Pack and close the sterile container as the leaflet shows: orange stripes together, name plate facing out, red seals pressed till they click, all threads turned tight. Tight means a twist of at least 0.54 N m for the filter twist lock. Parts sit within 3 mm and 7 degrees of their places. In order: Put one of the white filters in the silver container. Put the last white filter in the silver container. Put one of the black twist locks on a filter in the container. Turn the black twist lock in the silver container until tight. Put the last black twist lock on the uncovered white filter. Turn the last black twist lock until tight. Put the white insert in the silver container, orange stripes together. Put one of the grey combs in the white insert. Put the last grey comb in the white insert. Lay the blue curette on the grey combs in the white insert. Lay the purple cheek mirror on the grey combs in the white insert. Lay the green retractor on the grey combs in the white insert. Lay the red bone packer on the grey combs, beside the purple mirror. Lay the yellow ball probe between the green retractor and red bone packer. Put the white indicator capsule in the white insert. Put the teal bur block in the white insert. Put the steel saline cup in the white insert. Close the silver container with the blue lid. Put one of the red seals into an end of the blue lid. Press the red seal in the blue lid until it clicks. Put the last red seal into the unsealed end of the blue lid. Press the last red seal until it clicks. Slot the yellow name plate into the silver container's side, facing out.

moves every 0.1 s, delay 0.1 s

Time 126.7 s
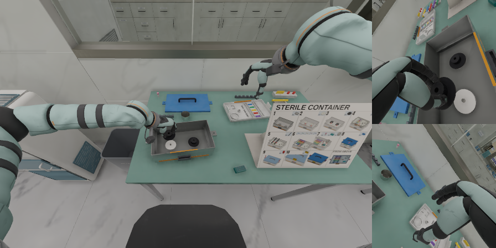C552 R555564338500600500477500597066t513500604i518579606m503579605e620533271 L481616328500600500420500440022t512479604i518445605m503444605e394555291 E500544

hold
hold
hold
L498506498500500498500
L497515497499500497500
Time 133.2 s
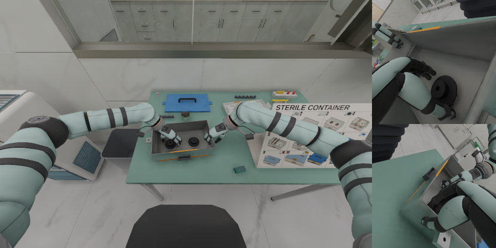C552 R531625322500600500401500489016t513526604i518554605m503554605e609575279 L480638328499600500402499520069t513502605i518420605m503420605e404567295 E500544

Rt500504500i500495500m500495500 L500499498500458499500e492482499
Rt500504500i500495500m500495500 L501498497499462498500e489511490
Rt500504500i500495500m500495500 L501498497500461499500e489537482
R499498499t500505500i500495500m500495500 L499498500501456500500
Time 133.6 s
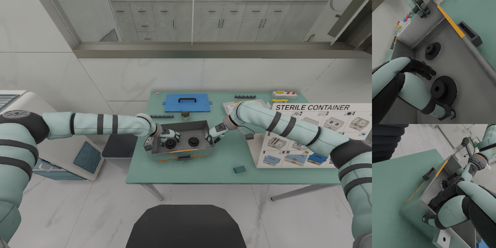C552 R531625322500600500401500489006t513530605i518549605m503548605e609575279 L480638328500600499410499457069t513502605i518420605m503420605e398563292 E500544

Rt500505500i500495500m501500500 L499498502501453500500
Rt500504499i500496499m501498499 L499498501501452500500
Rt501514494i499491495m501494497 L500498500501458501500
R500501499t503523489i499485492m500491496 L500499500501468501500
